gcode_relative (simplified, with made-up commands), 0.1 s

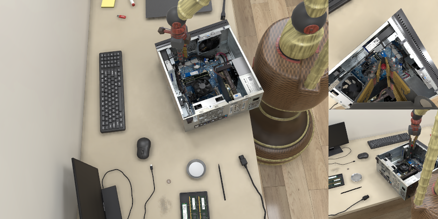R 534 98 202, 0 0 -100, -10 -99 1, 14. Camera 274 943 1541, 19 -38 -90, -97 -21 -12

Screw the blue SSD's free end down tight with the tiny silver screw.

G91 G1 X-0.2 Y-0.2 Z-0.6 A0.0 B0.0 C0.0 S0.0
